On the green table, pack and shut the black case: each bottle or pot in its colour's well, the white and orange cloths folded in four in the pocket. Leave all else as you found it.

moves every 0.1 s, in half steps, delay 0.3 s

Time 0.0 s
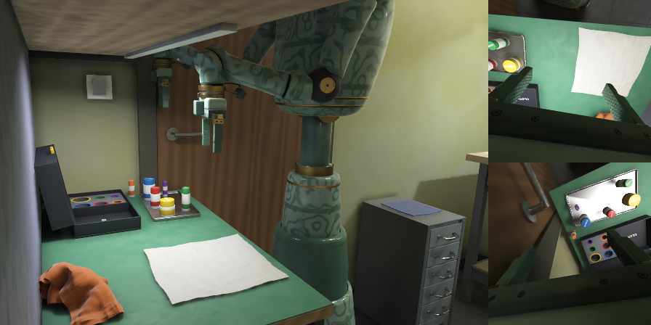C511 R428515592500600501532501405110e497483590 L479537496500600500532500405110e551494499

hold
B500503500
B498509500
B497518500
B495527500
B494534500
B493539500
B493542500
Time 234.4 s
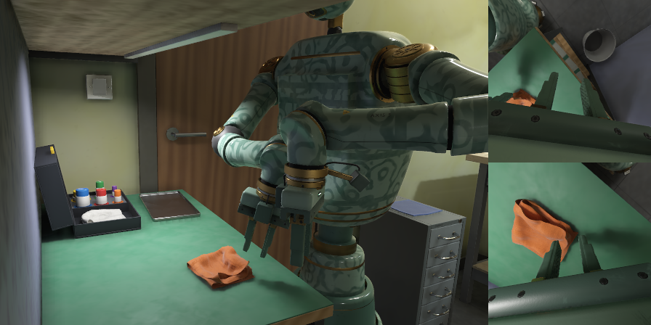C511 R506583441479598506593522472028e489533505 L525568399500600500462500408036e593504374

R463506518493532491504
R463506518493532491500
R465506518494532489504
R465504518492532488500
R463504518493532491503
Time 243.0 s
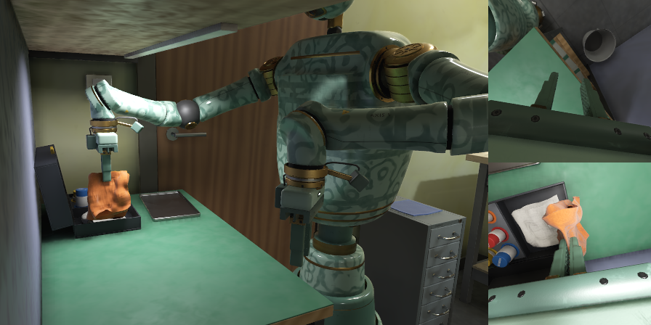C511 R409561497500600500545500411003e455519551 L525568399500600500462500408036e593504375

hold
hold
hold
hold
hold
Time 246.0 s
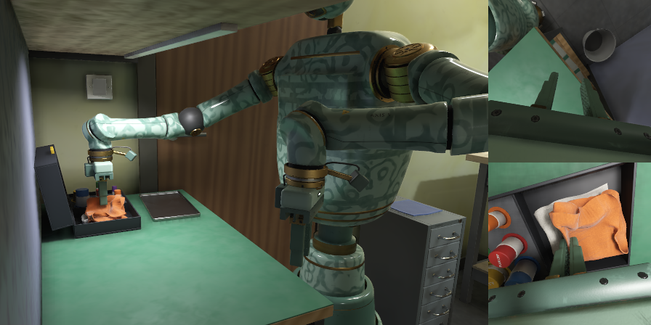C511 R398585519500600500545499411003e458525558 L525568399500600500462500408036e593504375

hold
hold
R496498509500500500518
R490494520500500500522
R491470518
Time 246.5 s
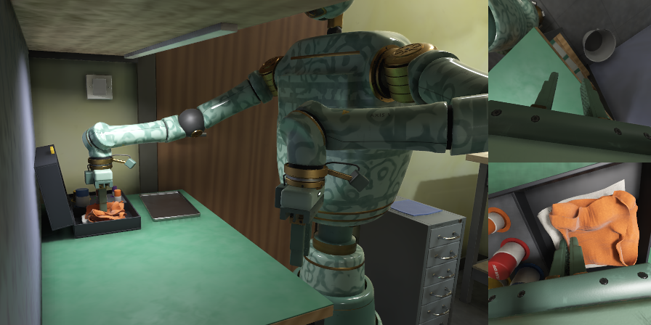C511 R397590521500600500545500411003e459526557 L525568399500600500462500408036e593504375

R496444511500500500509
R500424500
R501420487500500500506
R502434484
R503458486
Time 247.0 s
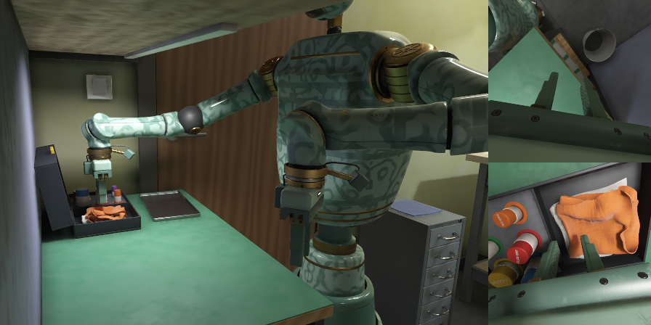C511 R395582524500600500545500411034e458524560 L525568399500600500462500408036e593504375

R502480494
R501494498
hold
hold
R501512492500500500494
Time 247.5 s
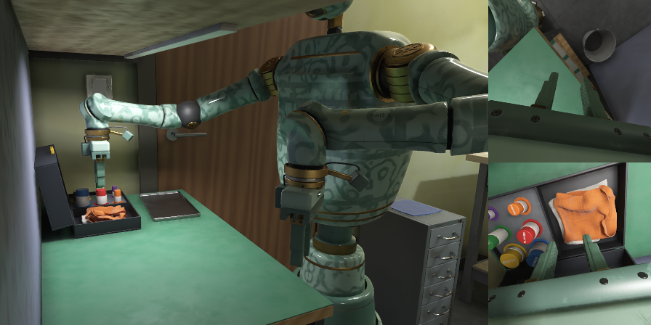C511 R395570521500600500545500411040e456520561 L525568399500600500462500408036e593504375

R502530484500500500481
R502552473
R504568463500500500493
R505568459
R509562461
R511546466
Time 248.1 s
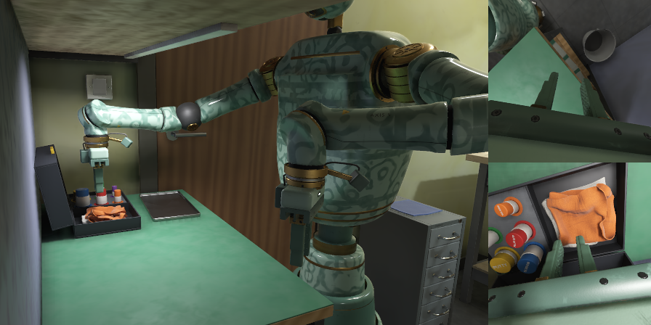C511 R395576518500600500545500411021e456521557 L525568399500600500462500408036e593504375

R512530468
R512516468
R512508470
R511506472
R509502478
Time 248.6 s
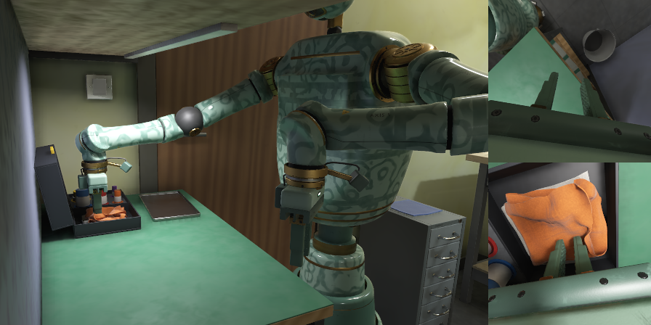C511 R398591508501600500545499411014e458524545 L525568399500600500462500408036e593504375

R507484488
R504462500500500500510
R502436516
R502418529500500500533
R500418543
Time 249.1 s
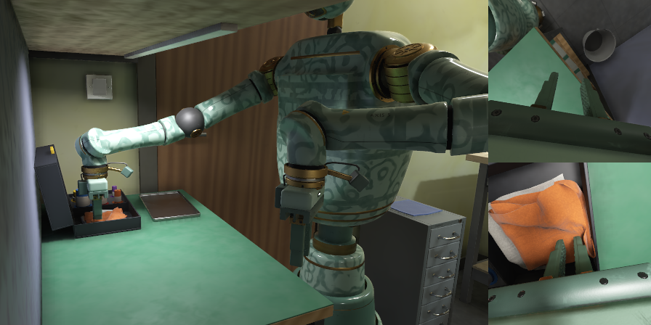C511 R400591501500600500545500411014e459524541 L525568399500600500462500408036e593504375

R500428554501500498510
R500444549
R500464534
R500482517
R500494506500500500500
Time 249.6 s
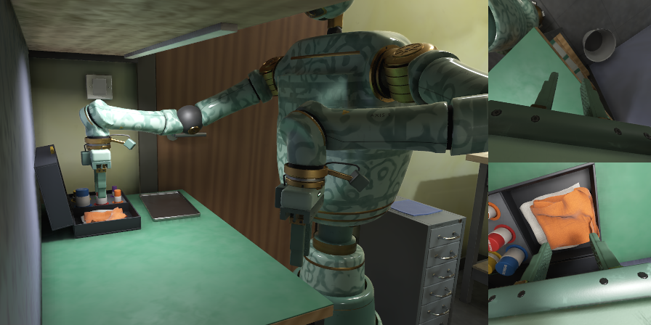C511 R400572509500600500545500411060e457523554 L525568399500600500462500408036e593504375

R502498501
hold
hold
R492492503496500505503
R484482507493500512506
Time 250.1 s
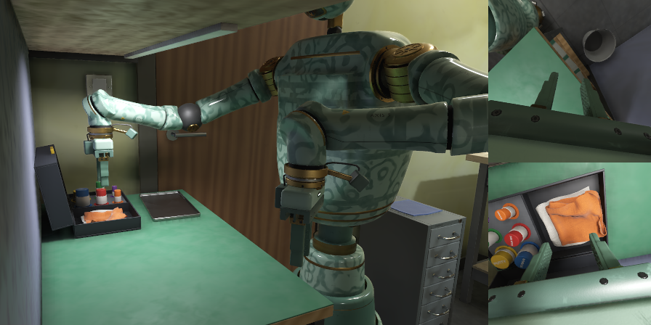C511 R400567514500600500545500411060e456521559 L525568399500600500462500408036e593504375

R476468512490500520500
R467458517487500527505
R460454519484500530500
R459452518483500532504
R459448518482500534500
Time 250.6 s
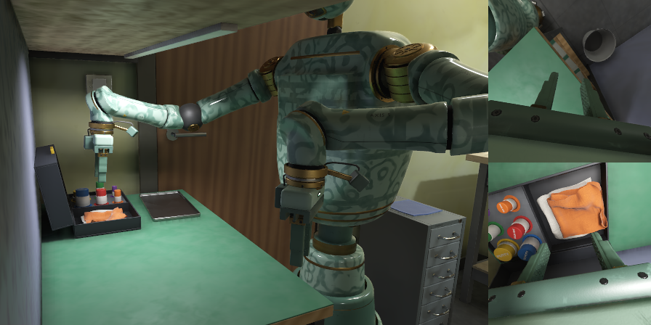C511 R397563515491600495545500411066e457522563 L525568399500600500462500408036e593504375

R458446520482500534505
R450446517483500532500
R443448510484500530500
R432456497487500527500
R429468485490500520500
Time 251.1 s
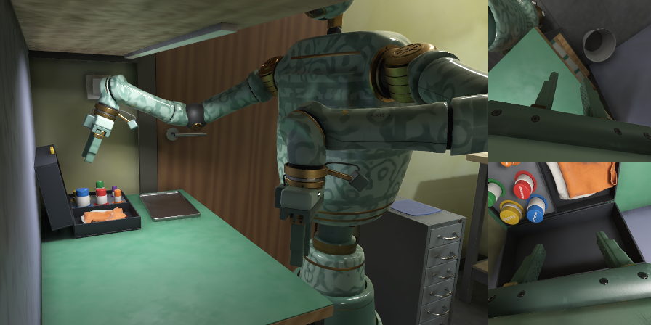C511 R386549521462590480545500411080e459522575 L525568399500600500462500408036e593504375

R441482481494500510500
R460492482498500506503
R483496489
R497498497
hold
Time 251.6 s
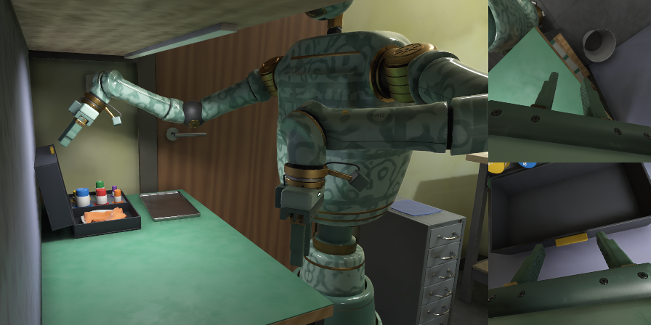C511 R368540519445578471546499411080e457519571 L525568399500600500462500408036e593504375

hold
hold
hold
R493510495500500500497
R485522490
R483526489500500500497
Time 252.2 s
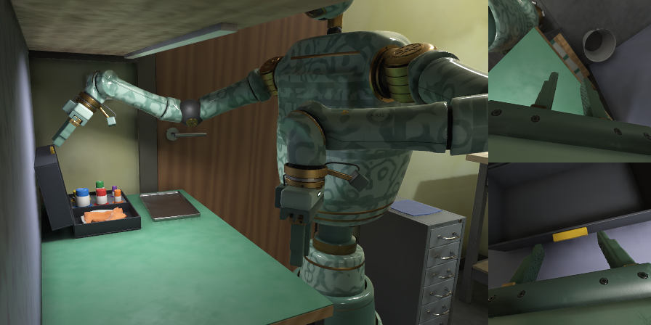C511 R366539518444578471546500411083e456518569 L525568399500600500462500408036e593504375

R487522490
R493512497500500500497
hold
R500504500
R500504500501502498497
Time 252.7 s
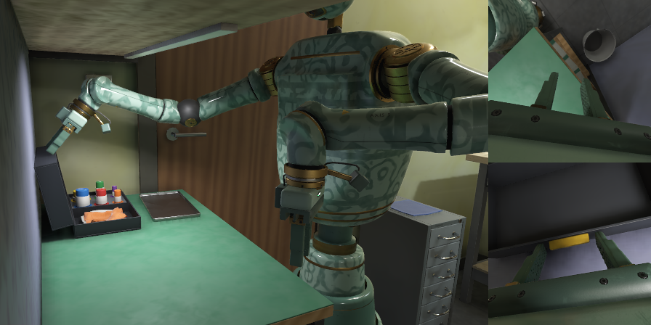C511 R362544516444577471546500411074e455518565 L525568399500600500462500408036e593504375

hold
R502504501498500499497
hold
R501504503501500498497
R502504501501500498500
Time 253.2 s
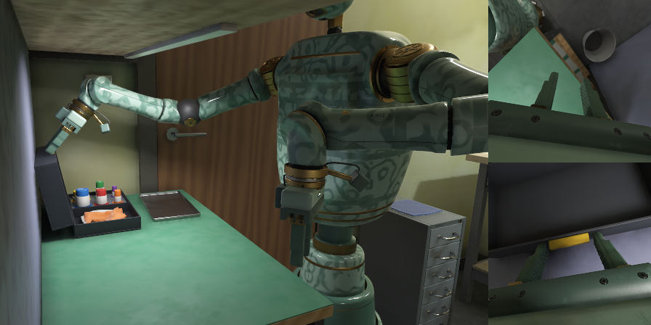C511 R362544516444578471546500411068e455518564 L525568399500600500462500408036e593504375

R502504501501500498497
R502504501
R502504501498500499497
hold
R501504503501500498497
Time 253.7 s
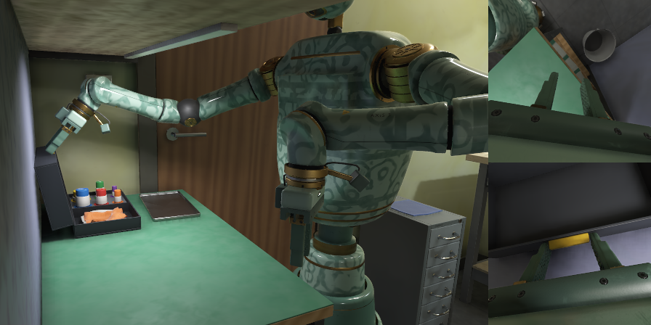C511 R362544516444578471546500411062e455518564 L525568399500600500462500408036e593504375

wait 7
R503504503
R517502511500500500500
R535500520499500504500
R555500530496502505500
R569504538496502505500
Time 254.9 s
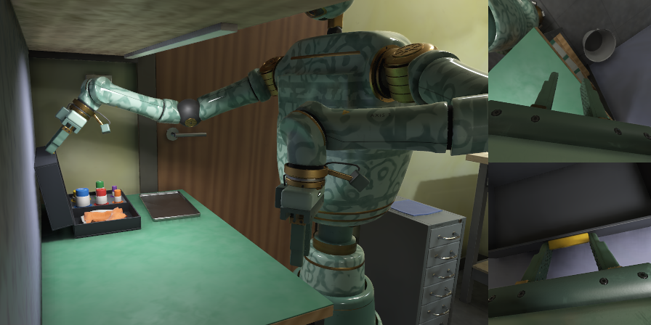C511 R362544516443577471546500411058e455518564 L525568399500600500462500408036e593504375

R574512542497500503500
R574520542497500503500
R572530541497500503500e550502586
R570536540497500503500e552496581
R567544537497500503500
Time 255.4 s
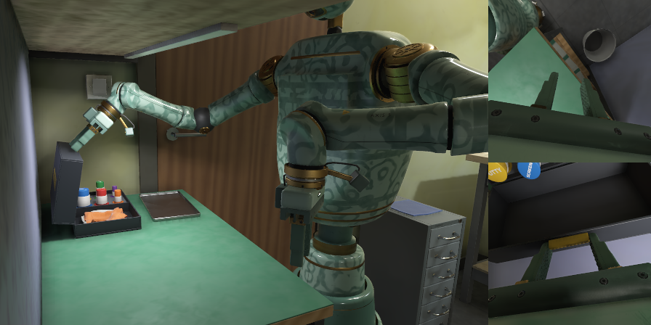C511 R378544524436570468546501411058e465526584 L525568399500600500462500408036e593504375

R560550534497500503500
R556554533497500503500
R552560531496500505500
R547566527495500507500
R542570525496502505500
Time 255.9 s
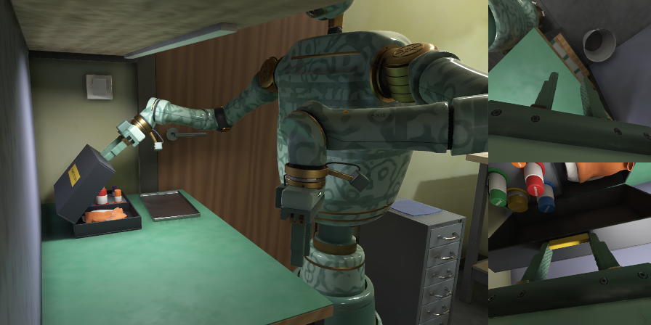C511 R396553533431563465546501411058e480526605 L525568399500600500462500408036e593504375

R535574520497502503500
R535588520
R524584516
R515578510
R508566507
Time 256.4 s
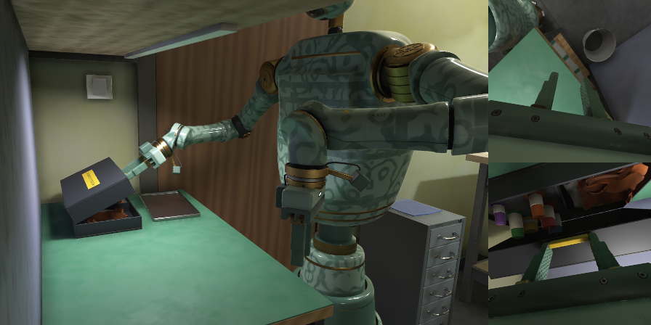C511 R408569539425553461546501411058e498533612 L525568399500600500462500408036e593504375

R503546503
R499528502
hold
hold
hold
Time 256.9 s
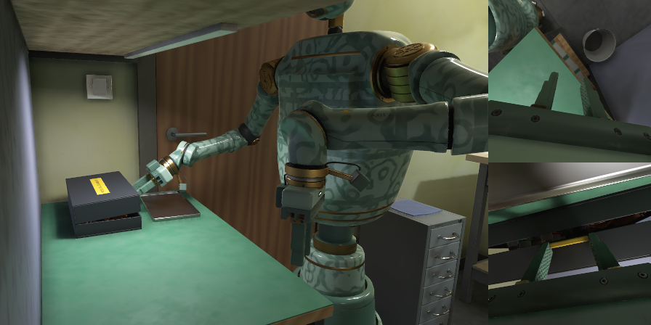C511 R412583541425554461546500411058e506540610 L525568399500600500462500408036e593504375

R494508498502500494490
R494512498501500496490
R494516498501500496490
R494520498
R494522498
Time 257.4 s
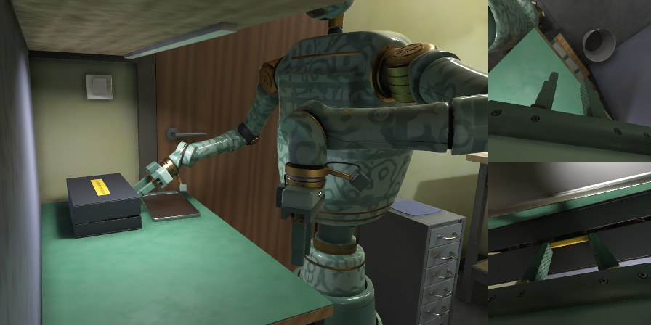C511 R412584541426556462546500411058e505539610 L525568399500600500462500408036e593504375

R494524498
R496524499
R496530499
R494534498
R494540498
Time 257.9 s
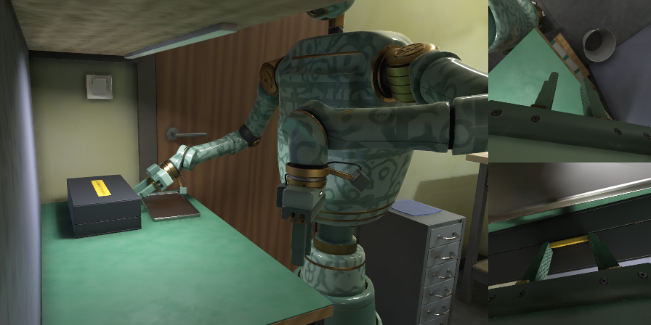C511 R412585541425554461546500411058e506541609 L526568399500600500462500408036e593504375

R494504500500500500500
hold
R494504498501500498500
hold
hold
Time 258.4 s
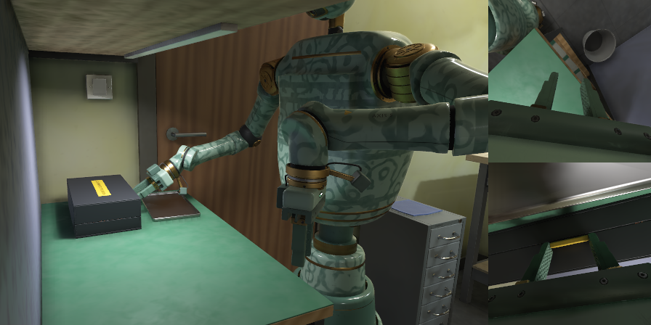C511 R412585541425553461546500411058e507541608 L525568399500600500462500408036e593504375

hold
R496504500501500498520
R497502501
hold
R501498503
R510490506
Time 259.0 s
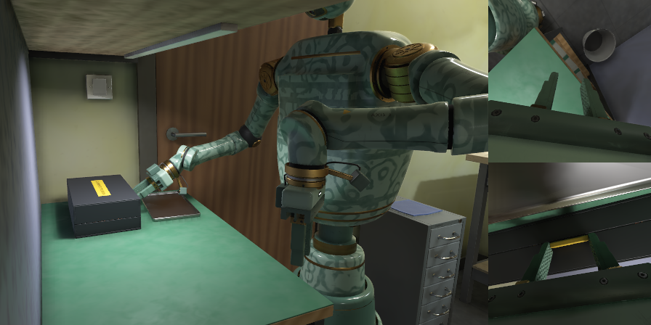C511 R412585541425554461546500411058e507541608 L525568399500600500462500408036e593504375

R522480511
R536462512504500491500
R540450507509500482500
R534450496511500477500
R527452487514500471500
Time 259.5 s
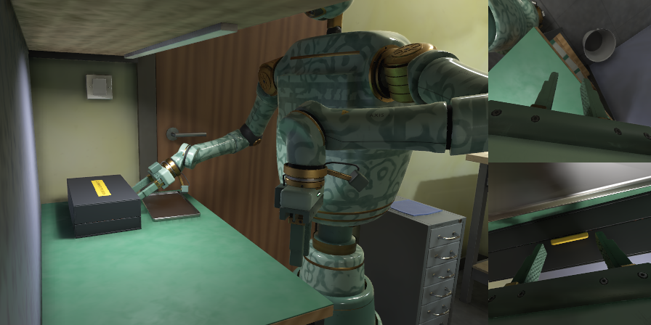C511 R414583542425554461546500411078e508540611 L525568399500600500462500408036e593504375

R522452483516500470500
R522454483516498470500
R521458485515498472500
R518460486512500475500
R514470491510500480500
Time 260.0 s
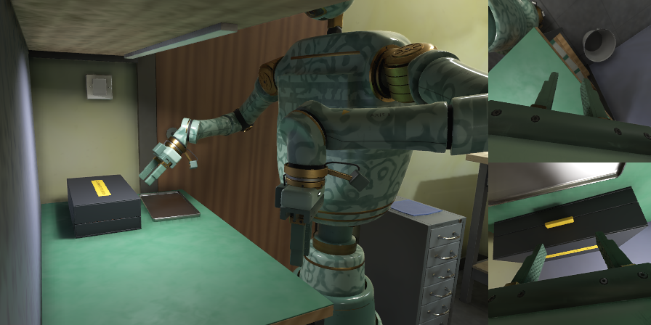C511 R423570541439573469545500411078e498526617 L525568399500600500462500408036e593504375

R509480495507500488500
R503490497503500493500
hold
hold
hold
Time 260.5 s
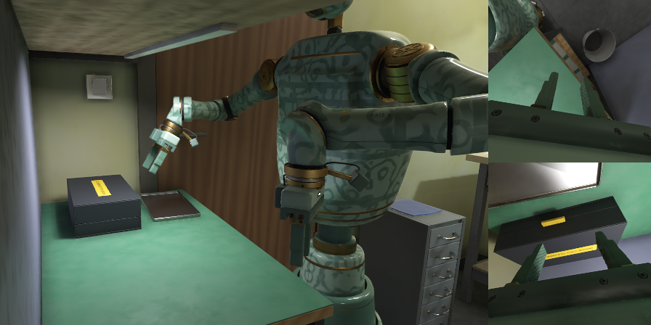C511 R427561538455586477545500411078e485517615 L525568399500600500462500408036e593504375

hold
hold
hold
hold
hold
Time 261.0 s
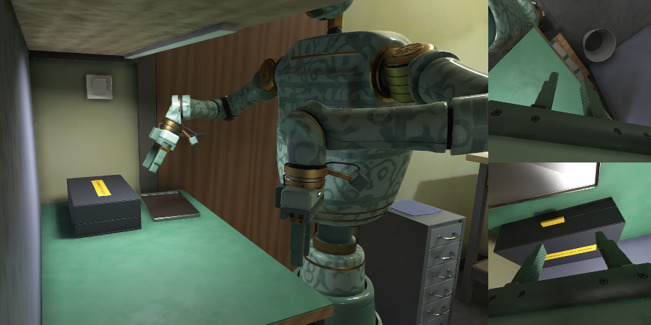C511 R427561538456587477546500411078e484517614 L525568399500600500462500408036e593504375

hold
hold
hold
hold
hold
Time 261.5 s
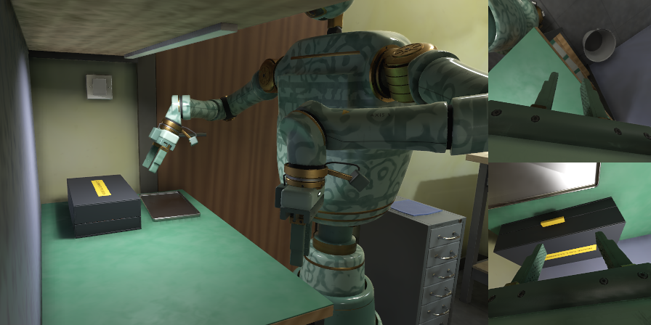C511 R427561538456587477546500411078e484517614 L525568399500600500462500408036e593504375

done
